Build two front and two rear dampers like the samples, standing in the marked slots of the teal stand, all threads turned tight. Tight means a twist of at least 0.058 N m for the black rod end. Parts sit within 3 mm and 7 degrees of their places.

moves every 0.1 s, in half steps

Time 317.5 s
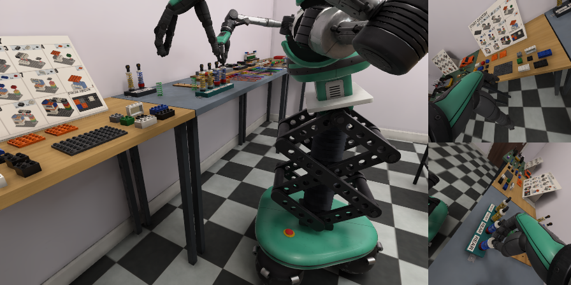C524 R514526556501600500440501420003t515537624i523555625m506554626r490540562l479540555e606488596 L487504390501600500599499487096t515512623i521394624m504394625r487393622l472396602e570500345

R500498500500540500500r500500497l500500498
R500498500500538500500r500500497l500500498
R500498500500542500500
R500500500500566500500r500501498l500501498
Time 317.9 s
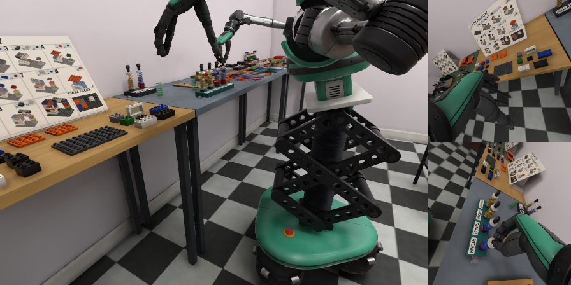C524 R514526556501600500418501443003t515537624i523555625m506554626r491540559l479540553e611490596 L487504390501600500599499487096t515512623i521394624m504394625r487393622l472396602e570500345

R502500499502592499500
R500500497500604500500e508496497
R499500498500608500500t501515495r499501499l500501499
R497500500500612500500e458466497
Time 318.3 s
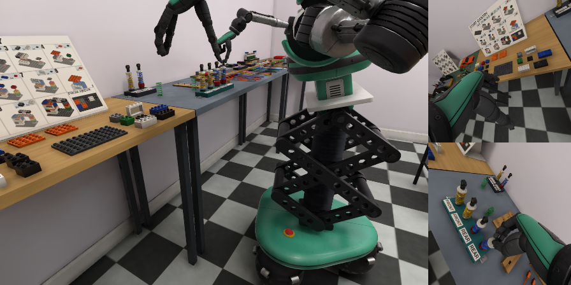C524 R514526556501600499401501514003t515536624i523555625m506554626r490541557l478541551e612489596 L487504390500600500599500487096t515512623i521394624m504394625r487393622l472396602e570499345

R497500500502614499500
R498500501502614499500r500501499e409436486
R500500500502614499500t501513496i499494498m500492496
R501500502502616499500t500505498i500498499m500497498
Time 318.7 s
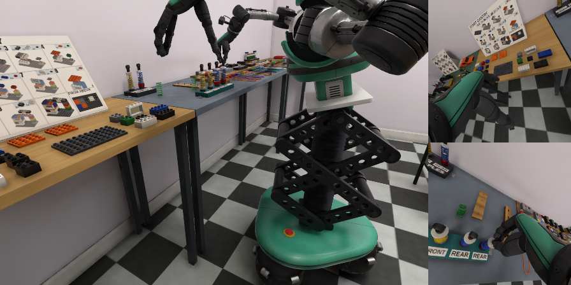C524 R514526557500600499442501582003t515536624i523555625m506554626r490542556l478542551e596478594 L487504390501600500599499487096t515512623i521394624m504394625r487393622l472396602e570500345

R500500500503612498500t500499500i500501500m500501500r500499501e393446458
R499500498503578498500
Rt500499500i500502500m500502500e473470481
R503500500500472497500t500498500i500503500m500502500
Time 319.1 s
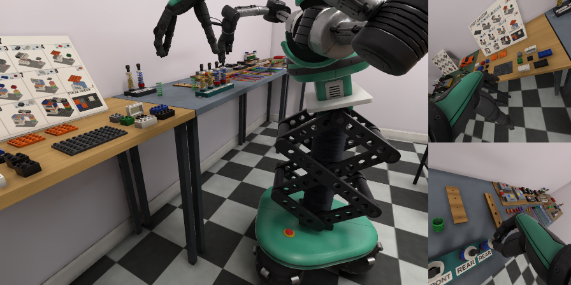C524 R513526556500600500481500598008t514534625i523557625m506556626r490541557l478542551e581470588 L487504390501600500599499487096t515512623i521394624m504394625r487393622l472396602e570500345

R503500500499420498500t500496500i500505500m500505500l500500501
R503500500499392498500t501492500i500509500m500511500r500499504l500499501
R503498500500386500500t501494500m500509500l501498505
R503498500500386500500l500499503
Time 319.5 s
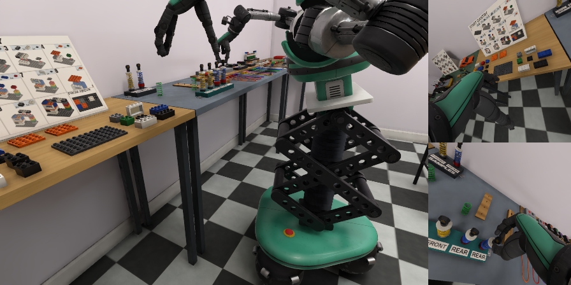C524 R514526556501600500419501559024t515527625i523565625m506566626r490540561l479540554e598479594 L487504390501600500599499487096t515512623i521394624m504394625r487393622l472396602e570500345

R502500499500386500500r500500502l501499505
R503500500498386501500r500500502l500499504
R501500502498390501500r500500502
R501498502498390501500r500500502
